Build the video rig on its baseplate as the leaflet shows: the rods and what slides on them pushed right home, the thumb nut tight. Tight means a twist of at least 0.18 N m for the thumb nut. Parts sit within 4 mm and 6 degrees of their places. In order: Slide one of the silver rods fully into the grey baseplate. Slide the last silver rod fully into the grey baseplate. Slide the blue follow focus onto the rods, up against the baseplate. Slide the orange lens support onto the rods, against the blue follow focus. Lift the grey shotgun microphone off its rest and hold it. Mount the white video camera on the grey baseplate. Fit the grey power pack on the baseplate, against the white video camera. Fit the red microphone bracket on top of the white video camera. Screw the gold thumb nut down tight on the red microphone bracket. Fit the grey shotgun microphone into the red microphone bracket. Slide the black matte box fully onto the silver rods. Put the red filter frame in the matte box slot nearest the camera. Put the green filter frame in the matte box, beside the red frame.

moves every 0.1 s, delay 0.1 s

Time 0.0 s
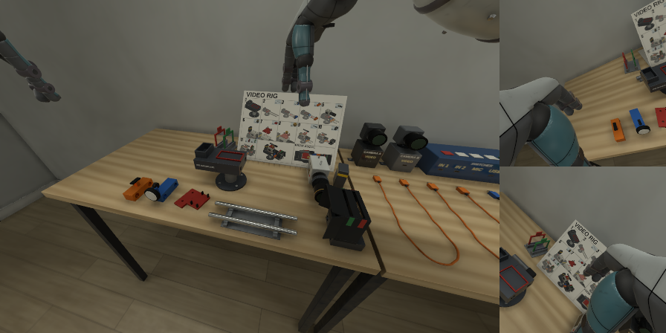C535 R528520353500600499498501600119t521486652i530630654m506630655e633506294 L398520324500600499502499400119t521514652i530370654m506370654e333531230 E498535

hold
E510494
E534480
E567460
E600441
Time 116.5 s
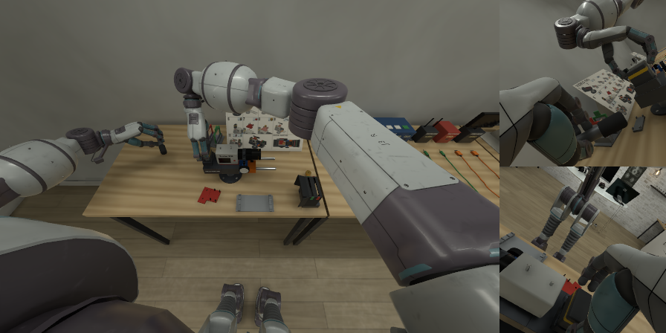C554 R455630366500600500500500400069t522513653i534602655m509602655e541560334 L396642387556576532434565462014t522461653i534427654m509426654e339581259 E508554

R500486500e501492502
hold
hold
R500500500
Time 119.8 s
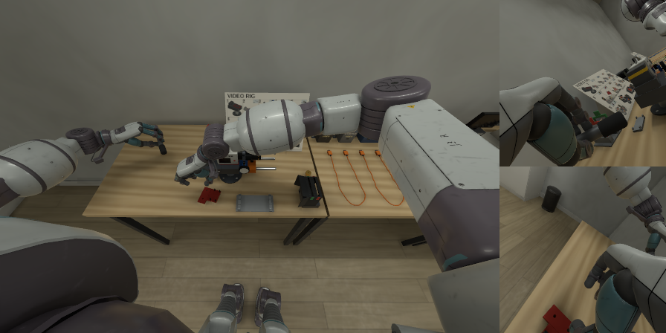C554 R448650333501600499400501507038t522518644i522598646m508554593e582559332 L396641387556576532434565462014t522461653i534427654m509426654e339581258 E508554

R497540488501517501500
R498530493501511500500t500499500
R500518497501505500500
R500508499
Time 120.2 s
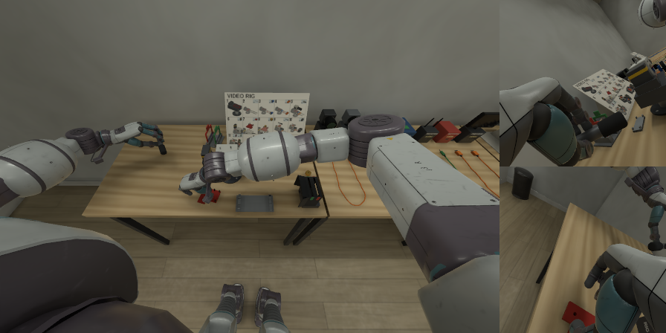C554 R447665328501600499404501528038t522518644i522598646m508554593e583579326 L395641387556576532434565462014t522461653i534427654m509426654e339581258 E508554

R500503500
hold
hold
R501509500t501504494i501497494e499502499
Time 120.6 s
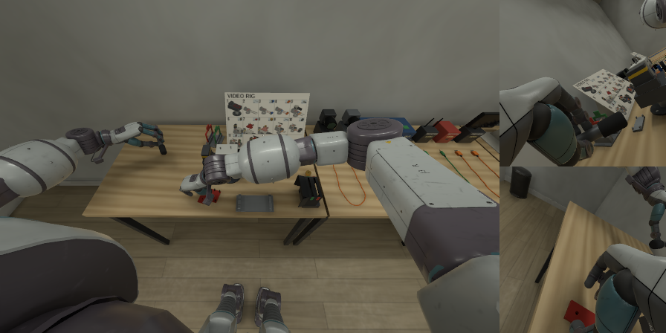C554 R447666328500600500404500528039t522517644i522598646m508554593e583581325 L396642387556576532434565462014t522461653i534427654m509426654e339581258 E508554

R501518501t502505492i502496492e498507497
R501526501t502504492i502496492e497514495
R500528500t501503497i500499499e497517494
R500523500t500504500i500496499m500500498
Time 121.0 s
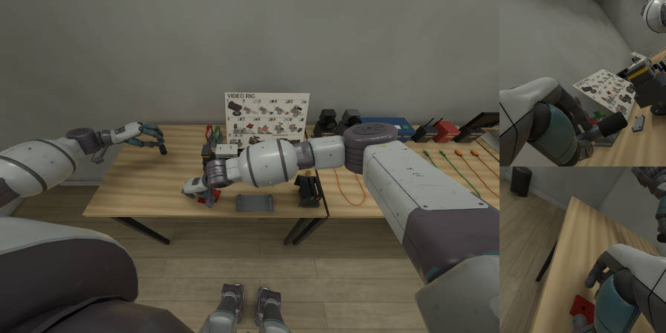C554 R447675329500600500404501528031t524523636i524593637m508554593e582584325 L396642387556576532434564462014t522461653i534427654m509426654e339581259 E508554

R500515500t500500499i500499498m501500500 Lt502481494i498507498m499510495
R501507500500500500500t500500501i500499500
Rt501505499i501495499m500500498
Rt501509498i502491497m500499496
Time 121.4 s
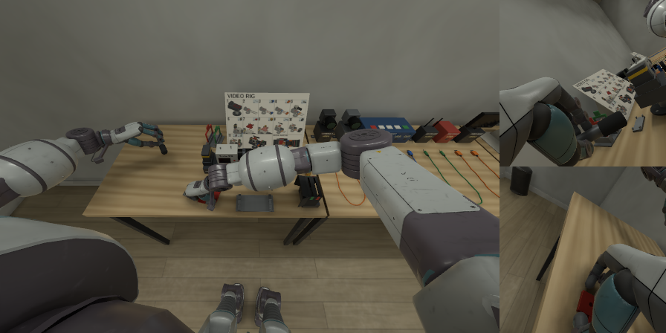C554 R447679329500600500404500528028t524525635i524592636m509554593e581589323 L396642388556576532434565462014t522460653i534426655m509426654e339581259 E508554

Ri501492497
R500502500t501508496i501492497m500500496
Rt501511496i501490497m500500496
Rm500500496
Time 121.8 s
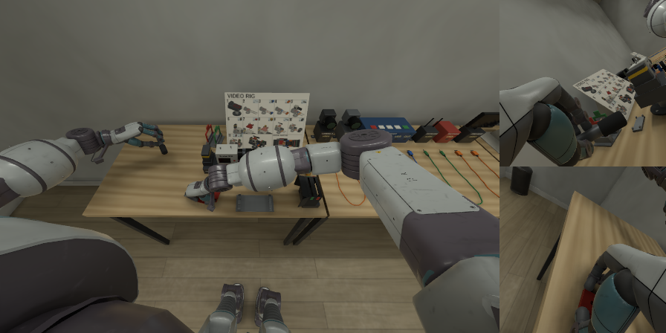C554 R447680328500600500404500528016t525532633i526584633m509554587e581589323 L396642387556576532434565462014t522461653i534426655m509426654e339581258 E508554

Rt501512496i502489497m500500496
Rt501512496i502488496m500500496
Rt501513496i502487496m500500496
Rm500501497
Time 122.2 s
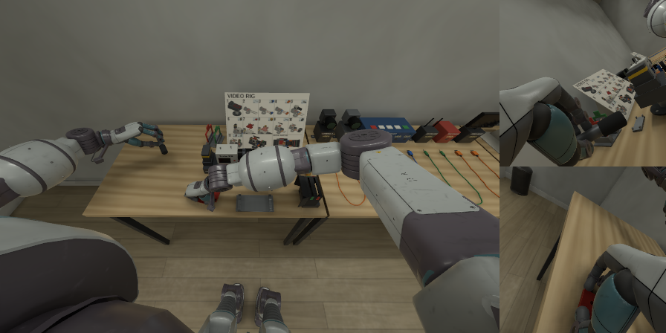C554 R447680329500600500404500528015t525533633i526584634m509554582e581589323 L396642387556576532434565462014t522461653i534426655m509426654e339581259 E508554

hold
R500498500m500502498
R500493500
R500488501
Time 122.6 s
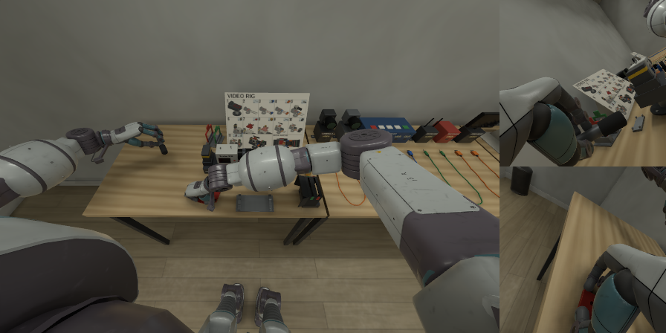C554 R447679328500600500404500528016t525533634i526583635m509556579e581589323 L396642387556576532434565462014t522461653i534426655m509426654e339581258 E508554

R500484501
R500474500 Lt501482494i499508497m499509496
R500463499e504477508
R500450500e505467511
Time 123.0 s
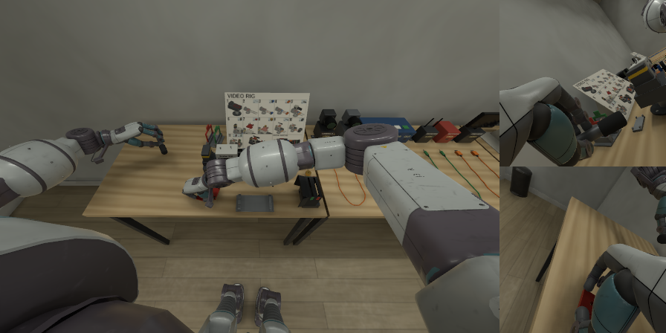C554 R447670328500600500404500528016t525533634i526583635m509556579e583585324 L396642387556576532434565462014t522461653i534427654m508426654e339581258 E508554

R500442500e505461512
R502439502499496500500e506453512
R505440505499492500500e507446511
R511446512500485499500e509442508
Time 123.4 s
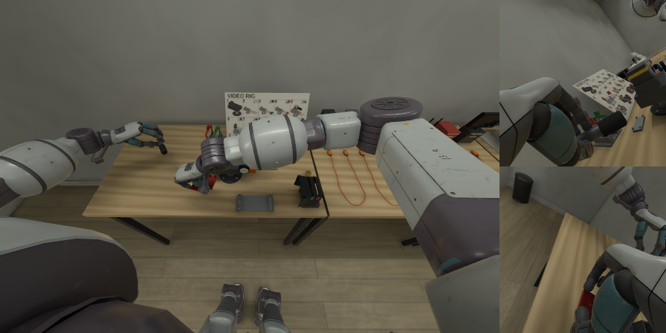C554 R448646329500600500403500525016t525533634i526583635m509556579e585569329 L396642387556576532434565462014t522461653i534427654m508426654e339581259 E508554

R516453516500479499500
R518460519499476499500
R517467519499476500500
R517475520500475500500e510507497
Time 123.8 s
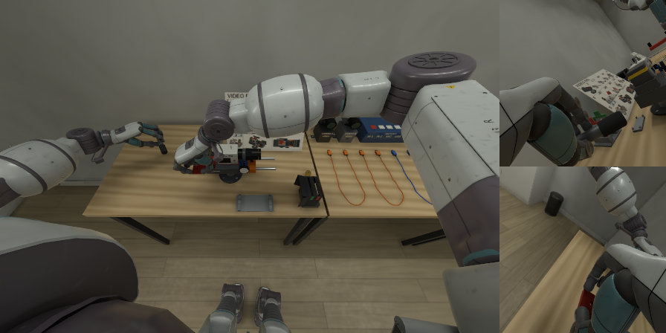C554 R455627335501600501400501494016t525533634i526583635m509556579e590547331 L396642388556576532434565462014t522461653i534427654m508426654e339581259 E508554

R520484522500471499500e505525497
R523492524499468499500e498526499
R524494526499466499500e491518501
R524496526499465499500e484510503 Lt500481494i499508498m500508497
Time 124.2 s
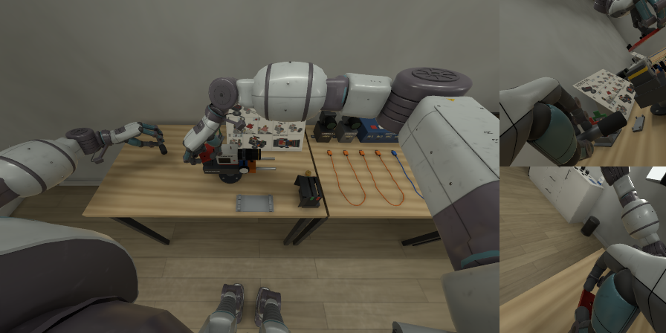C554 R463620344500600501412500453016t525533634i526583635m509556579e592553330 L395641387556576532434565462014t522461653i534427654m508426654e339581258 E508554

R524496526500465499500e479504505
R525496526500465499500e476500507
R525497525500465498500e474496508
R524497525500465498500e473493508
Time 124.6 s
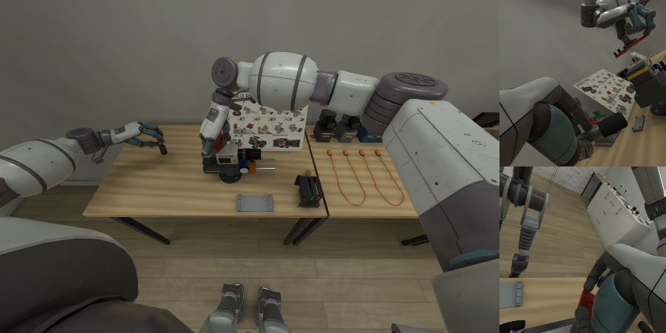C554 R474618355499600501447500415016t525533634i526583635m509556579e586556331 L396642387556576532434564462014t522460653i534427655m509426654e339581259 E508554

R522497524500468498500e475491507
R519500520500473498500e478493505
R515508515501480498500e483498503
R510515510501486499500e488503501
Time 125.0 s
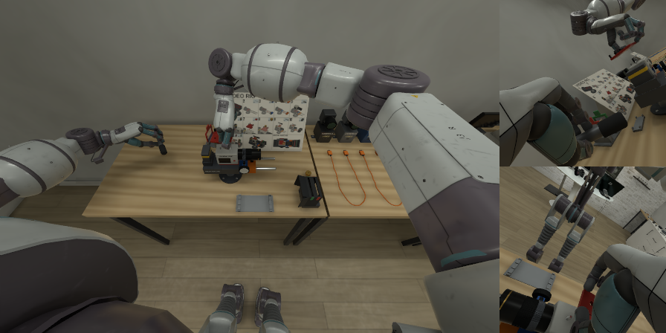C554 R483617364499600500487500401016t525533634i526583635m509556579e576554334 L396642387556576532434565462014t522460653i534427655m509426654e339581258 E508554

R506520506500492499500e492507501
R503519503500496499500
R501510501
R500503500
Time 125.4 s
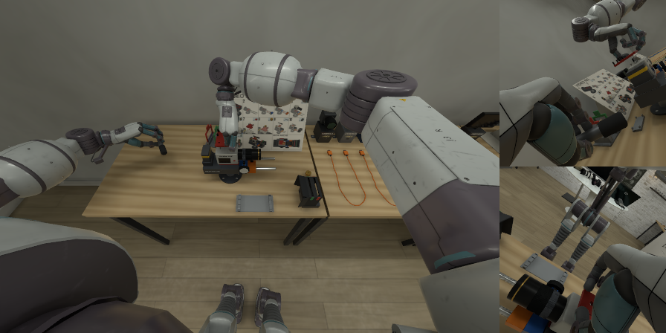C554 R485625366499600500498500400016t525533634i526583635m509556579e573556334 L396642387556576532434565462014t522460653i534427655m509426654e339581258 E508554

hold
hold
hold
Rt500513495i503487494
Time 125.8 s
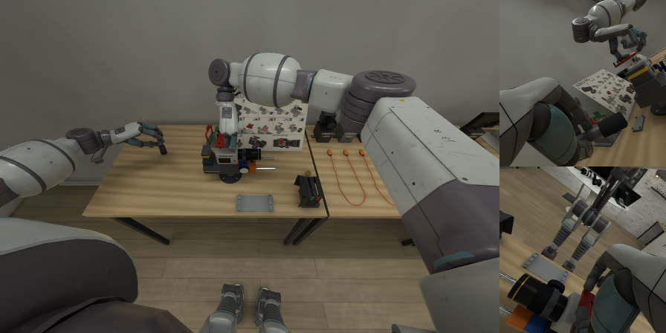C554 R485625366499600500498500400016t525533634i526583635m509556579e572556334 L396641387556576532434565462014t522460653i534427655m509426654e339581258 E508554

R500503501501500500500
R500507501501500501500
R501508501501499501500
R501506500
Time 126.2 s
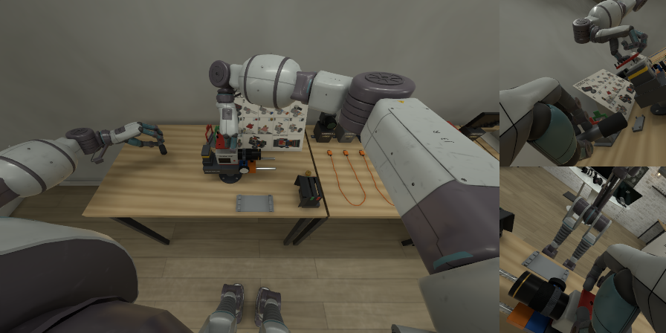C554 R485627366499600501498501400016t524533634i527583635m509556579e573557334 L396642387556576532434565462014t522460653i534427655m509426654e339581258 E508554

R500504500
R500505500
hold
hold
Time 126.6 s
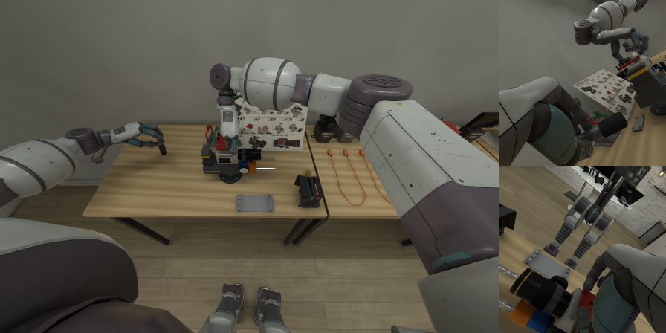C554 R485629367499600501499501400016t524533634i527583635m509556579e573558334 L396642387556576532434565462014t522460653i534427655m509426654e339581258 E508554

hold
hold
R500502500500501500500
R500504500
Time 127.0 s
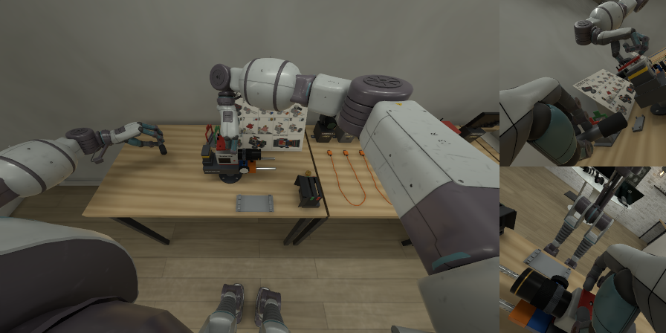C554 R485629367499600502499502400016t524533634i527583635m509556579e573559334 L396641387556576532434565462014t522460653i534427655m509426654e339581258 E508554

R500504500500501501500
R500504500
R500504500
R500504500501501500500
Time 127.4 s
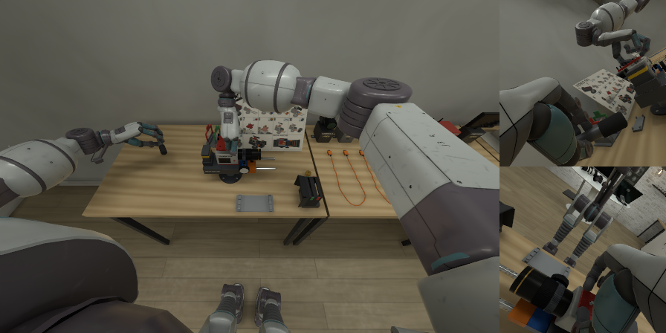C554 R485631367498600501497501400016t524533634i527583635m509556579e573560333 L396641387556576532434565462014t522460653i534427655m509426654e339581258 E508554

R500503501
hold
hold
hold
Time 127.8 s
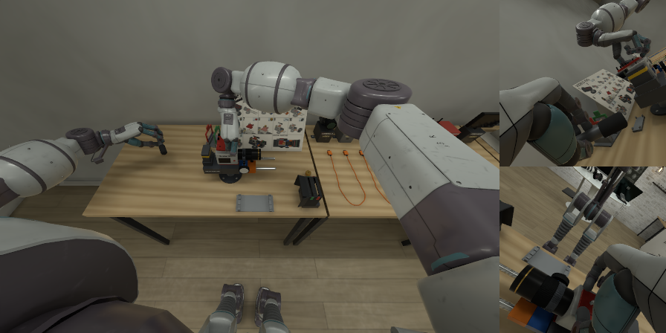C554 R485631367498600502496502400016t524533634i527583635m509556579e573560334 L396641387556576532434565462014t522460653i534427655m509426654e339581259 E508554

R501498500
R501494500
R500494500e500494500
Re499495500
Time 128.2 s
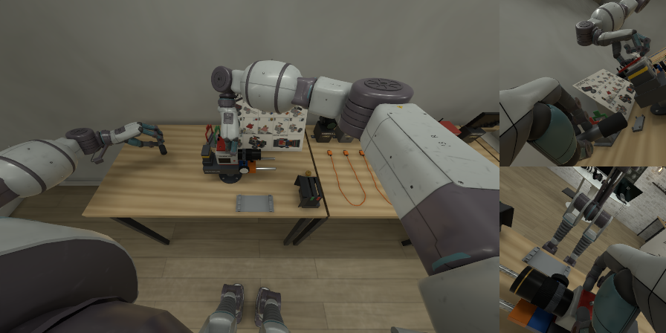C554 R485630367498600502496502400016t524533634i527583635m509556579e574560333 L396641387556576532434565462014t522460653i534427655m509426654e339581258 E508554

Rt502512495i501487494
hold
hold
hold
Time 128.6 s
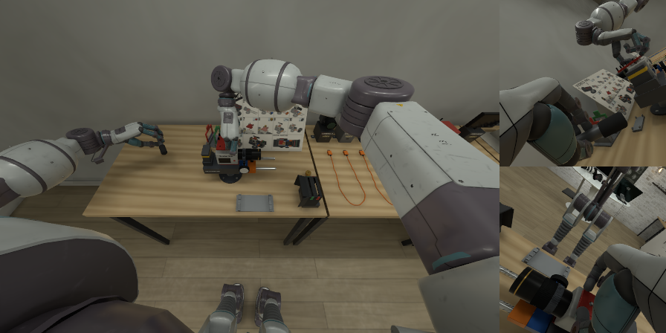C554 R485630367498600502496502400016t524533634i526583634m509556579e573559334 L396642387556576532434565462014t522460653i534427655m509426654e339581259 E508554

R499500500501501500500 Lt501482495m499509496
R499500500502502499500
R499500500502502499500
R500502500501502500500
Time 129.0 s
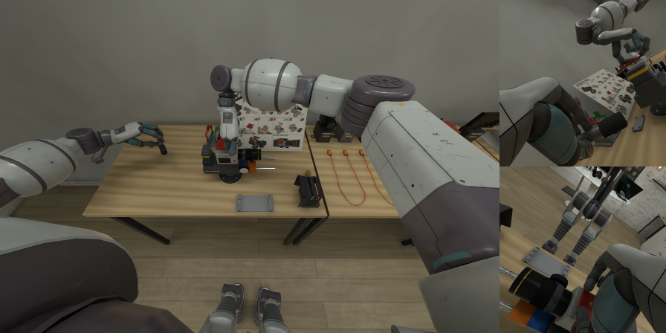C554 R485630367499600504495504400016t524533634i526583634m509556579e574559334 L396642387556576532434565462014t522461653i534427655m509426654e339581259 E508554

R500503501
R500505501500500500500
R500505501
R500505500
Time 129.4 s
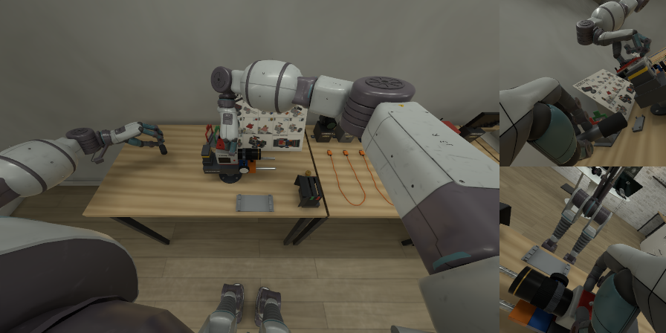C554 R485631367499600505494505400017t525533634i526583634m509556579e574559334 L396642387556576532434565462014t522461653i534427655m509426654e339581259 E508554

hold
hold
hold
hold
R500500501
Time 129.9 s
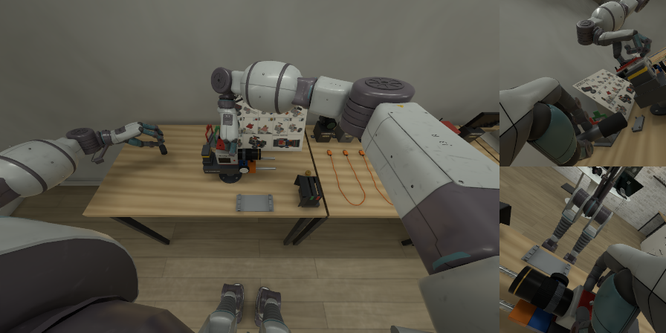C554 R485631367499600505494505400017t525532633i526583634m509556579e574560334 L396642387556576532434565462014t522461653i534427655m509426654e339581259 E508554

R500498501
R500498501
hold
hold
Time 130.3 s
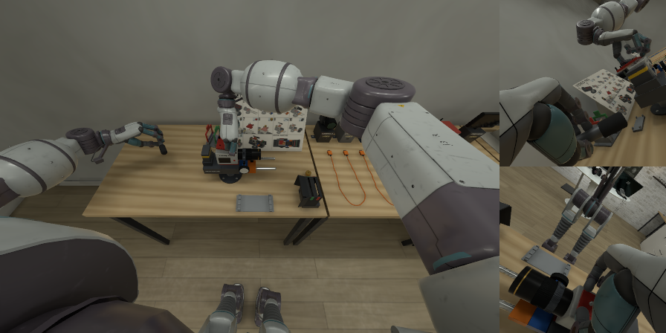C554 R485631367499600505494505400017t525532634i526583634m509556579e574559333 L396642387556576532434565462014t522461653i534427655m509426654e339581258 E508554

hold
R500499499500499499500
R499498499501498497500
R499498499502498496500
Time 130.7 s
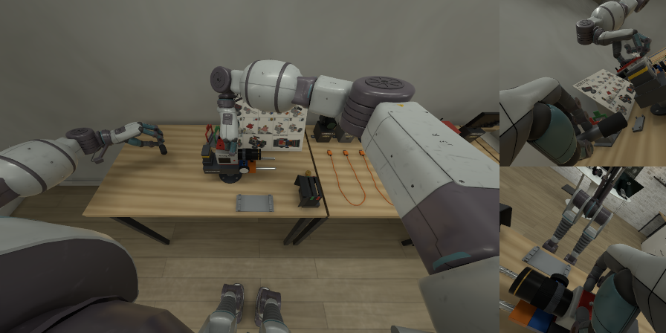C554 R485631367500600505495505400017t525532634i526583634m509556579e574559334 L396642387556576532434565462014t522461653i534427655m509426654e339581259 E508554

R499498498502498496500
R499498498502498497500
R499498499502498497500
hold
